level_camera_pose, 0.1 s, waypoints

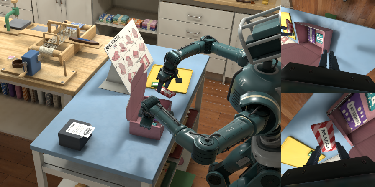R 142 1091 1687, -19 96 19, -70 0 -71, 51. L 60 1053 1342, -1 85 53, -33 50 -80, 8. Base. Camera 1199, 1 56 83, 100 -3 0
R536773672481596519430500429051 L515763586499585553467550420008 B500500500

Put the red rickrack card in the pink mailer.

R531771664478596515441499420036 L515764586499585553467549420009
